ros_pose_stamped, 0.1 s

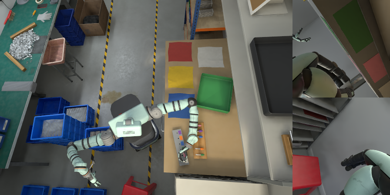R 378 -424 197, 0 0 -100, 100 0 0, 81, tips 13 -10 103, 18 89 104, 3 90 105. L 588 228 63, 89 -39 -23, 40 92 0, 9, tips 14 -28 104, 18 -49 105, 4 -50 104. Base. Camera 565 115 1592, -38 7 -92, 47 87 -13
right_pose: {position: {x: 0.3784, y: -0.4236, z: 0.1970}, orientation: {x: -0.707, y: -0.707, z: 0.000, w: 0.001}}
right_gripper: {position: 0.0806}
right_thumb: {thumb_x: 0.0126, thumb_y: -0.0103, thumb_z: 0.1033}
right_index: {index_x: 0.0178, index_y: 0.0890, index_z: 0.1043}
right_middle: {middle_x: 0.0034, middle_y: 0.0896, middle_z: 0.1053}
left_pose: {position: {x: 0.5883, y: 0.2281, z: 0.0631}, orientation: {x: 0.159, y: 0.770, z: -0.127, w: 0.605}}
left_gripper: {position: 0.0089}
left_thumb: {thumb_x: 0.0135, thumb_y: -0.0282, thumb_z: 0.1042}
left_index: {index_x: 0.0183, index_y: -0.0494, index_z: 0.1051}
left_middle: {middle_x: 0.0038, middle_y: -0.0501, middle_z: 0.1039}
base: {forward: 0.0000, left: 0.0000, turn_left: 0.000}

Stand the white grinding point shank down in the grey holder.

right_pose: {position: {x: 0.3782, y: -0.4235, z: 0.1971}, orientation: {x: -0.707, y: -0.707, z: 0.000, w: 0.002}}
left_pose: {position: {x: 0.5884, y: 0.2283, z: 0.0617}, orientation: {x: 0.159, y: 0.769, z: -0.126, w: 0.606}}
left_gripper: {position: 0.0000}
left_thumb: {thumb_x: 0.0149, thumb_y: -0.0406, thumb_z: 0.1001}
left_index: {index_x: 0.0172, index_y: -0.0406, index_z: 0.1020}
left_middle: {middle_x: 0.0039, middle_y: -0.0458, middle_z: 0.1018}
